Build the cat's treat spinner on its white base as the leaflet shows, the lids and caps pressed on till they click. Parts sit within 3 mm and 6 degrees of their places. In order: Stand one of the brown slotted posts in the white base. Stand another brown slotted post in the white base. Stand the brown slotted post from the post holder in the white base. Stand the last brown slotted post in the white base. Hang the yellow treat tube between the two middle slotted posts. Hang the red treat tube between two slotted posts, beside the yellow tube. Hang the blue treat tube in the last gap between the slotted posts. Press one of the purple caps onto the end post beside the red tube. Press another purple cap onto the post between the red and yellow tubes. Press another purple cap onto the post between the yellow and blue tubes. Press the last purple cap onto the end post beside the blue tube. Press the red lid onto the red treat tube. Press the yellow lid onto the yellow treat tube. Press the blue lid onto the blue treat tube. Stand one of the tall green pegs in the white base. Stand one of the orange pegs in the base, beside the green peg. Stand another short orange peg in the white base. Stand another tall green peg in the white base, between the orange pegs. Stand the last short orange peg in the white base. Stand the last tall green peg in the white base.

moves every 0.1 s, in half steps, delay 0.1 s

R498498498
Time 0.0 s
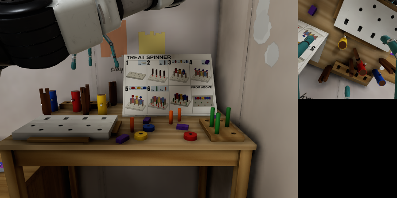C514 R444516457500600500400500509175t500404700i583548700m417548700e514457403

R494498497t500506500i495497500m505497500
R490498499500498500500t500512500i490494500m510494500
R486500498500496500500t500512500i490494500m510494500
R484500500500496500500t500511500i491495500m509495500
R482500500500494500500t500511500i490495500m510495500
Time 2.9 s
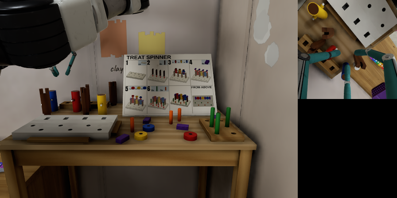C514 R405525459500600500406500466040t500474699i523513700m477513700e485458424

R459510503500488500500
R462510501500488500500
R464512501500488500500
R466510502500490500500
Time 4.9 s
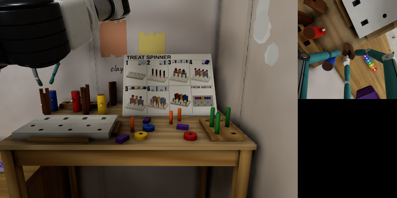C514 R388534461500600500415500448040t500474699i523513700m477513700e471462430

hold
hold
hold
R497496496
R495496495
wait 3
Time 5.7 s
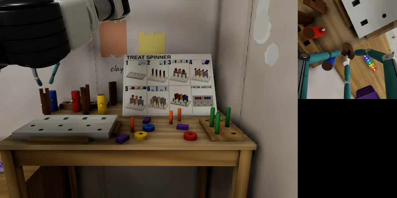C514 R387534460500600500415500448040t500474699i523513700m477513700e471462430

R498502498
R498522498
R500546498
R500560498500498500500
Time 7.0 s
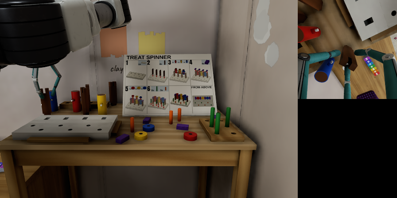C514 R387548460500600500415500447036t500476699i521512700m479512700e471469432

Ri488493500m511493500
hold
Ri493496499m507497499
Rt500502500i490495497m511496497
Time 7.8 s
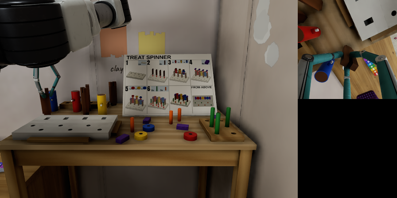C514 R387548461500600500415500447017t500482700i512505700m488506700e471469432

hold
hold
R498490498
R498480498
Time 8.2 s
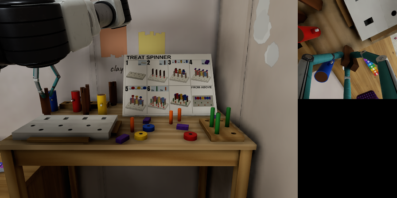C514 R387548460500600500415500447017t500483699i512506700m488506700e471469432

R504470497500496500500
R513466492500488502500
R528466486499480504500
R543470479499474504500
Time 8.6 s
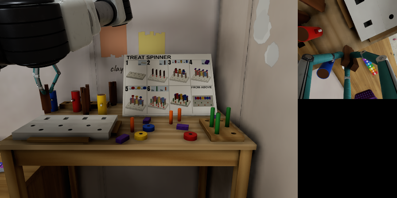C514 R390543460499600500419499442017t500483699i512507700m488506700e475467430

R558472473497470506500
R569474469497464506500
R577476466497460508500
R584478463499456508500
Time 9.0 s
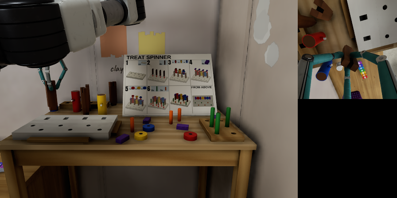C514 R401538455495600498433495426017t500483699i512507700m488506700e489467425

R588482461499456508500
R590484461499454508500
R590486461499454510500e595524440
R590488461499454510500e591520433
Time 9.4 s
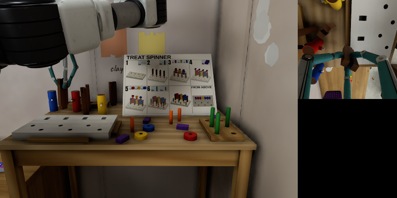C514 R415536449491599496453492412017t500483699i512507700m488506700e502470419

R590490459501456510500e590526427
R588494459501456508500
R584500461501458508500
R575508468501460508500
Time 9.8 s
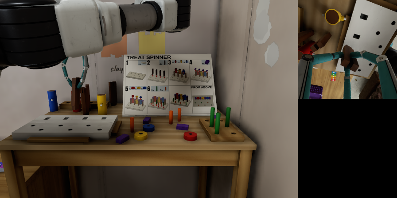C514 R432534442485599494480491403017t500483699i512507700m488506700e518474406

R554518475501470506500
R532522484501480504500
R513518492500488502500
hold
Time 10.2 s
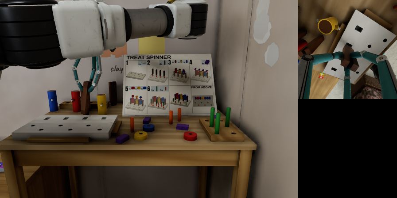C514 R441538437482598492498491400017t500483699i512507700m488506700e528480396

R498500498
hold
hold
R496500497
R496504499
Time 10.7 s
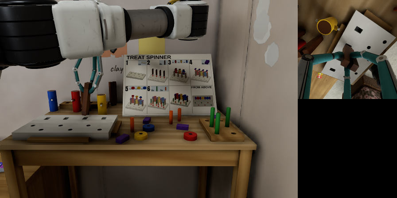C514 R441539437482598491499491400017t500483699i512507700m488506700e527481396

R496508499498500500500
R496512499498500502500
R496512497498500502500
R496510497
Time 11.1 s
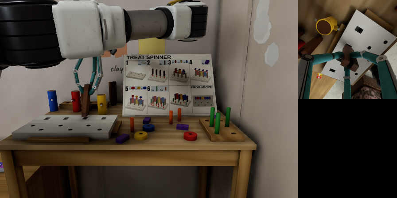C514 R441541437482598490499490401017t500483699i512507700m488506700e527482396

R498508500
R502504502
R504502503
R503498496506500501500
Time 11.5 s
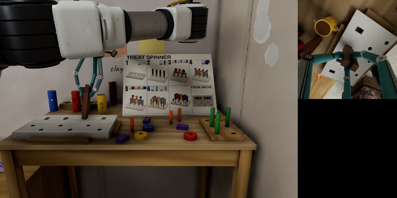C514 R442542438482598490499490401017t500483699i512507700m488506700e528483396

R500498488510500499500
R498496482514500500500
R494496483513500496500
R489496490507500491500
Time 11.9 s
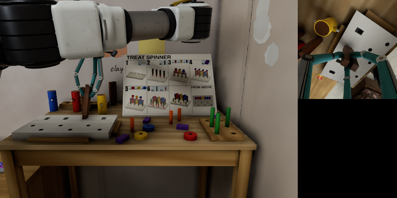C514 R442542436482598496499495400017t500483699i512507700m488506700e529482394

R482496498504500486500
R480498499500500484500
R480498497500500484500
R480500495500500486500e474482529
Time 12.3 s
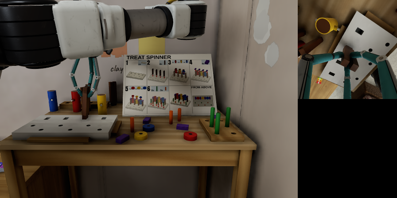C514 R440542436491600498499498400017t500483699i512507700m488506700e525479399

R482502498500500486500e472480529
R482502498500500486500
R486504498
R490508497
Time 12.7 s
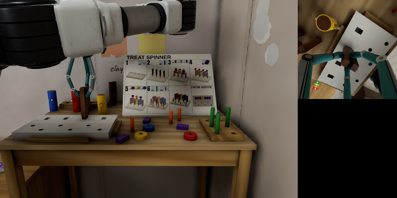C514 R437543436499600498499498400017t500483699i512507700m488506700e520476404

R496510497
R497512496
R496510497
R496512497
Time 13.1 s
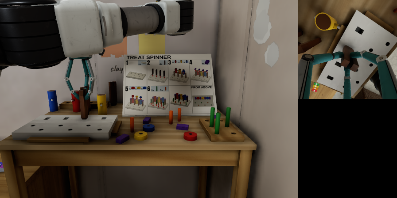C514 R437545436499600498499498400017t500483699i512507700m488506700e520477405

R498510498
hold
hold
R498500498t500500501i498499500m502499500
R498496498t500500501i499500500m501500500
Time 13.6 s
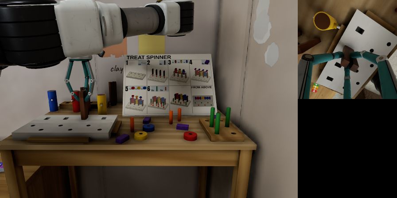C514 R437546436499600498499498400019t500482700i513506700m487506700e520478405

Rt500500499i499500500m501500500
R498494500t500500499i500501500m500501500
R498492500t500499499i501501499m499501499
R496488499t500497500i501501499m499501499
R496478497t500496500i503502499m497502499
R496466497t500491500i509506500m491506500
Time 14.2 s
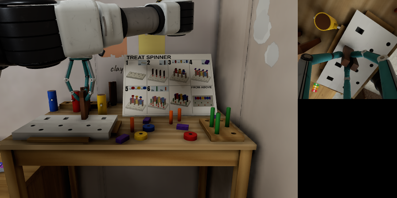C514 R437545436499600498499498400022t500481699i514507700m486507700e520477405

R498442498t500494500
R498428498t500497500
R498440498
hold
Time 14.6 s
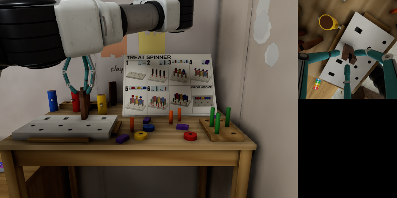C514 R437535436499600498499498400041t500473699i523513700m477513700e519473404

hold
hold
R492494511500490500500
R489492525500480500500
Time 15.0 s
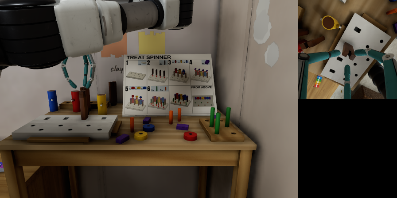C514 R437533436499600498499498400041t500473699i523513700m477513700e519472405

R485490540502468500500
R482490548502462498500
R481488550502460498500e475492523
R479488552502460500500e473494525
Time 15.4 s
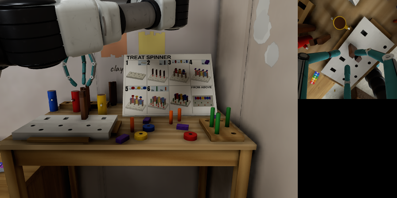C514 R435532442499600498516498401041t500473699i523513700m477513700e516472408

R481488552502460500500
R481492552504460501500
R481494552504460501500
R479498550502458500500
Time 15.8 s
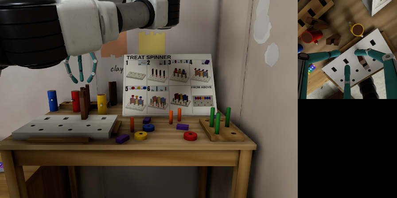C514 R432530453500600499543499409041t500473699i523513700m477513700e509471414

R481502550502458500500
R484510546502460500500
R487518535502468500500
R491522519502478500500
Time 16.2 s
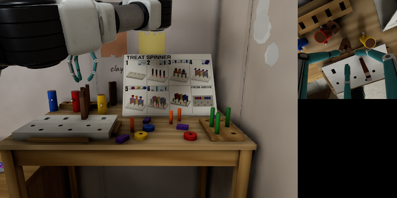C514 R429532462500600499564500423041t500473699i523513700m477513700e504473418

R495518507502488498500
hold
hold
hold
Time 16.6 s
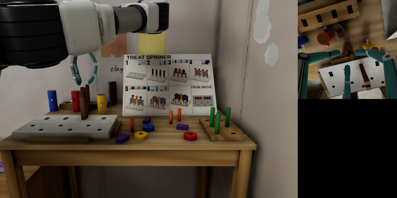C514 R428535464500600500570500428041t500473699i523513700m477513700e503474419

hold
R496522497502498500500
R496544497
R498562498500498500500
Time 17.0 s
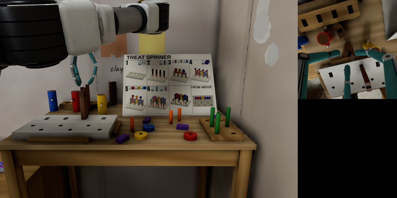C514 R428538464500600501570500429041t500473699i523513700m477513700e504476419

R498558498
R496546497
R498530498
R498516498
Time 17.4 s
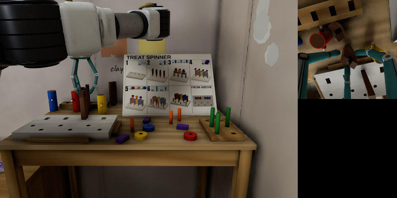C514 R428547464500600500571500429041t500473699i523513700m477513700e504481419

hold
hold
hold
Rt500509501i490494500m510494500
Ri488493500m512493500
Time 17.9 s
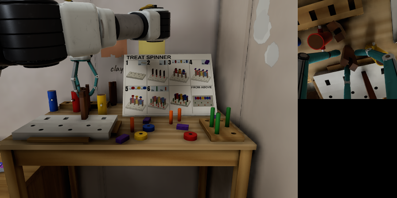C514 R428548464500600500571500429040t500474699i523513700m477513700e505481419

Rt500507500i488493500m512493500
hold
Ri494497499m506497499
Rt500502499i491496498m509496497
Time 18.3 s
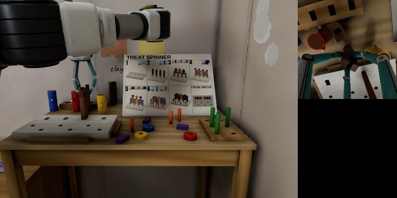C514 R428548464500600500570500429019t500481700i513506700m487506701e505481419

Rt500503499i488495497m512496496
Rt500504499i485495496m515495495
Rt500505499i483495494m517495494
Rt500506499i481495493m519495493
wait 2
R496490497
R498482498
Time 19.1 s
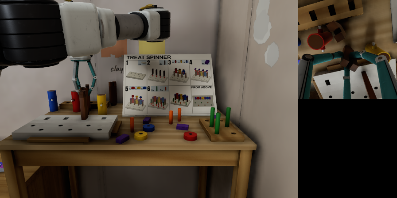C514 R428548464500600500571500429017t500482700i512506701m488506700e505481419

R498470498500504502500
R498460498500508502500
R500450498499514504500e505478493
R503442496497518504500e505472491
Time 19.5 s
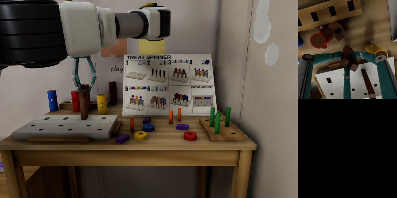C514 R428544464499600500569501428017t500482700i512506701m488506700e505479419

R507434491497522504500
R512428487496526503500
R523424479495528505500
R534424468495532507500
